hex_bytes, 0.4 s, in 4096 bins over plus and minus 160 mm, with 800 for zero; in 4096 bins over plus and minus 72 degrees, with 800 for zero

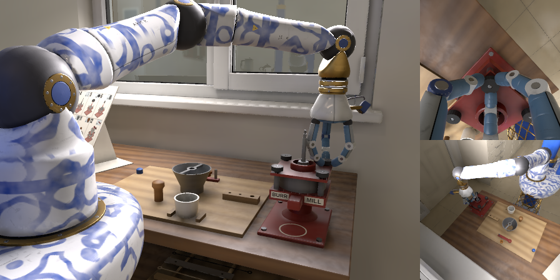R 265 220 753, 0 100 0, -18 0 -98, 18, tips 0 -17 146, 16 7 146, -14 10 146. Camera 352, 0 23 97, 100 0 0

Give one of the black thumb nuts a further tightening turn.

7FF800800800800800D2080070D85F90286A87970B8CE894
